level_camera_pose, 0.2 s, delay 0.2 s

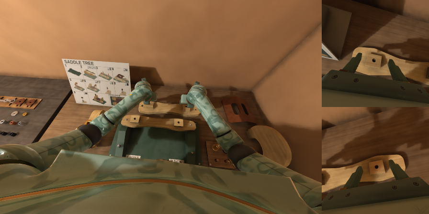R 174 573 406, 4 91 42, 100 0 -9, 76. L -75 573 430, 4 91 42, 100 0 -8, 76. Base. Camera 650, 0 84 55, 100 0 0
R543643352504591542600500491076 L481643358504591542600500492076 B500500500

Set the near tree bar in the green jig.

R543653352504591542600500491076 L481653357505591542600499491076
